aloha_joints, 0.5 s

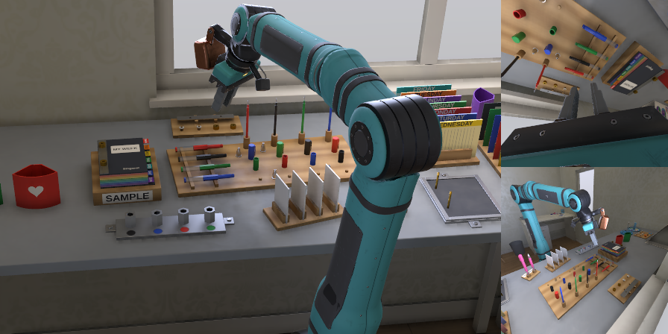R joints -33 -17 114 12 63 -33, 456 304 186, 17 34 -93, -89 46 0, 23. Camera -1189 -23 1047, 84 13 -52, 17 -98 3
[-0.571, -0.289, 1.995, 0.213, 1.105, -0.584, 0.21]

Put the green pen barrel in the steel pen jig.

[-0.470, -0.275, 2.092, 0.516, 1.090, -1.214, 0.21]
